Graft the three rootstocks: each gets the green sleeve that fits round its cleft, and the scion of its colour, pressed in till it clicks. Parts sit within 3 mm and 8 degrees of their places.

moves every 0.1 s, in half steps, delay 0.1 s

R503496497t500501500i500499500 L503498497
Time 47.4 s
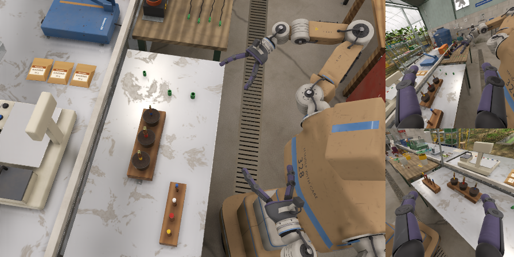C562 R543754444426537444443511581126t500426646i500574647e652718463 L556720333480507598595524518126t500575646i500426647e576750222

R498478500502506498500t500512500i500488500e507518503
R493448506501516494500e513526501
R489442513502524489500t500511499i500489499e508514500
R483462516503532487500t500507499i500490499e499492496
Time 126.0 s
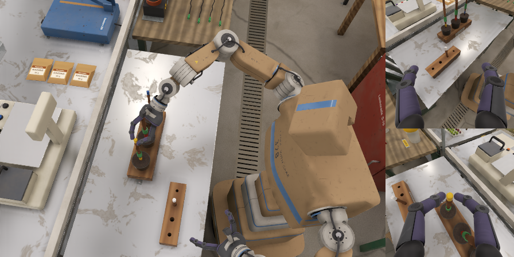C562 R451778385448564444427499568018t500482646i500517647e532730459 L519777305452561562579500561126t500575646i500426647e584758226

Ri500501500
Ri500501500
Rt500499500
R502492502
R504480501
R504472501
R502468502
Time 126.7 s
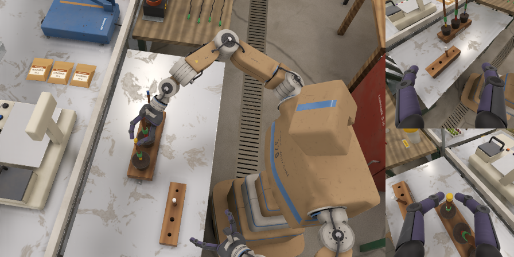C562 R451775385448564444427499568020t500481646i500518647e532729459 L519777305452561562579500561126t500575646i500426647e584758226

R502474502
hold
hold
hold
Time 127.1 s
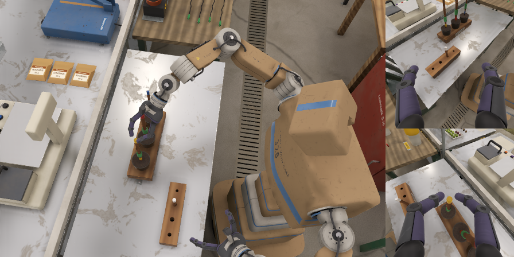C562 R451772385448564444427500568020t500481646i500518647e533727458 L519777305452561562579500561126t500575646i500426647e584758226

Rt500505500i500495500
hold
Rt500505500i500495500
Rt500505500i500495500
Rt500505500i500495500
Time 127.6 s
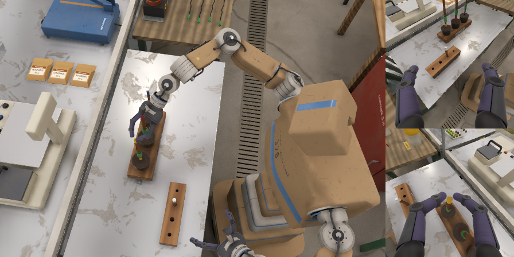C562 R451772385448564444427499568010t500486646i500513647e533727458 L519777305452561562579500561126t500575646i500426647e584758226

Rt500505500i500495500
Rt500505500i500495500
R502502502t500505500i500495500
R502508502t500503499i500496499
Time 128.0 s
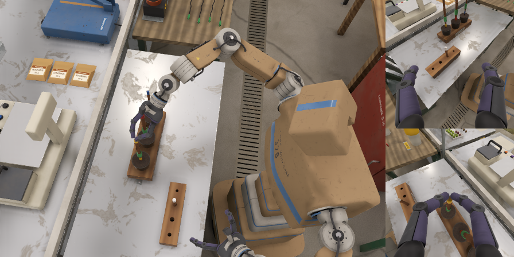C562 R451772385448564444427499568000t500493646i500508647e533727459 L519777305452561562579500561126t500575646i500426647e584758226

R502512502t500508497i500488495
R502512502t500508496i500487494
R502512502t500504499i500494498
R504514501t500506497i500491496
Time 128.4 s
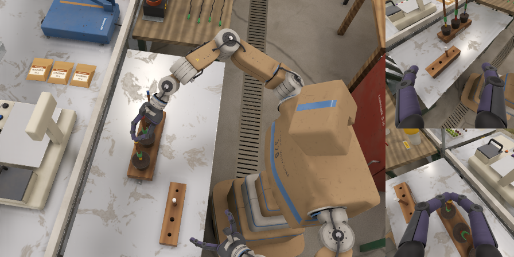C562 R451774385447564444427499568000t500494646i500506647e532728459 L519777305452561562579500561126t500575646i500426647e584758226

R502518502t500511495i500483492
R503522503500500498500t500516492i500477488
R503524503t500515492
hold
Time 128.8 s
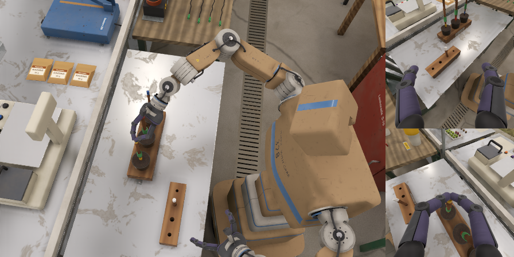C562 R451775385446563443427499568000t500495646i500506646e532730460 L519777305452561563579500561126t500575646i500426647e583758226

R502524502
hold
hold
R502484502t500513493i500478488
R508470498t500502497i500491494
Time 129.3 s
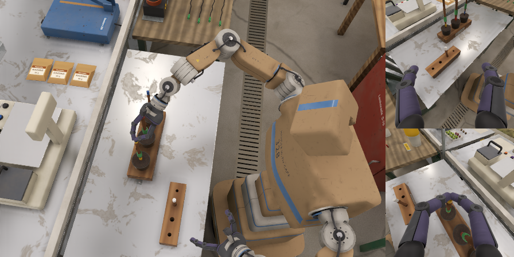C562 R451775385447563443427499568000t500495645i500506647e532729459 L519777305452561562579500561126t500575646i500426647e583759226

R532456487t500480501i500515500
R564454473t500469501i500533500
R584460464500504500500t500467501i500535501
R593474458500506500500
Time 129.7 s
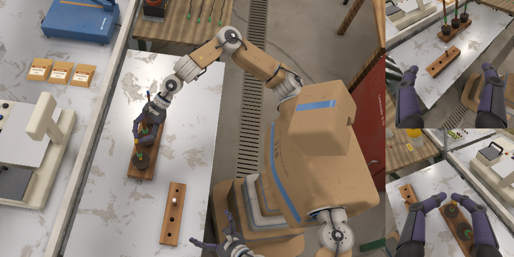C562 R461766380447564444428500569046t500467647i500530647e535723461 L519777305452561563579500561126t500575646i500426647e584758226

R593488456500506498500i500511500
R589494459500504498500
R574496467
R558496474500502500500
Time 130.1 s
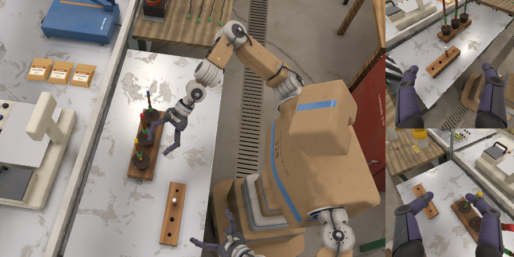C562 R476765372445564446430500571065t500458646i500541647e538719460 L519777305452561563579500561126t500575646i500426647e584758226

R534498486
hold
hold
hold
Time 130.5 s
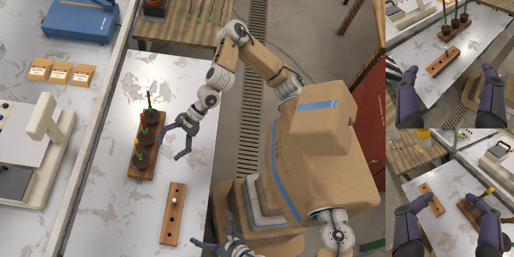C562 R482765370445564446431500572066t500458646i500541647e538718459 L519777305452561563579500561126t500575646i500426647e584758226

hold
hold
hold
hold
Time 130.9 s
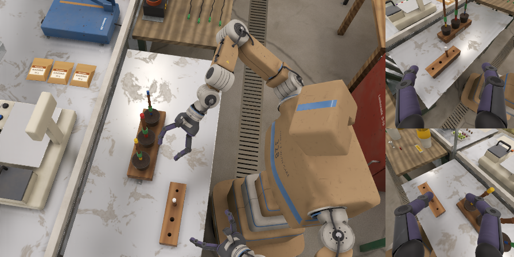C562 R482765370445564446430500572066t500458646i500541647e538718459 L519777305452561563579500561126t500575646i500426647e584758226

hold
hold
hold
hold
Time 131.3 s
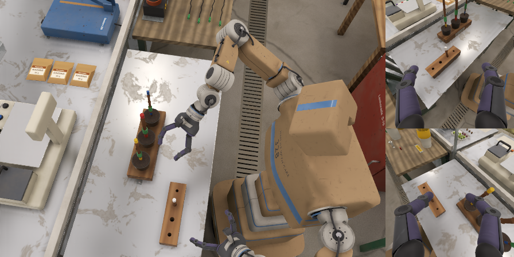C562 R482765370445564446430500572066t500458646i500541647e538718459 L519777305452561562579500561126t500575646i500426647e584758226

done
